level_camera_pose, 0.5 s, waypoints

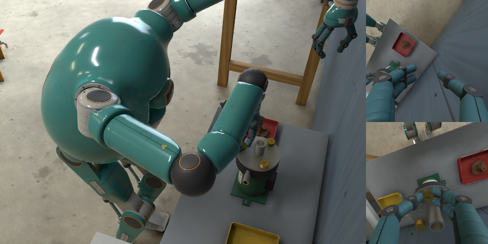R 177 912 771, 0 100 0, 56 0 83, 13, tips 0 -15 145, 12 15 146, -12 15 146. L 431 727 974, 2 100 1, 97 -2 23, 42, tips 0 30 145, 12 -29 147, -12 -29 147. Base. Camera 1098, 1 73 69, 100 -1 0
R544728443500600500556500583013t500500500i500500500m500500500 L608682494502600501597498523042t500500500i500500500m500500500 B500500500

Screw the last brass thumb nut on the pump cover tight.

R544726443500600500557500582035t500489500i500512500m500511500 Lm500499500
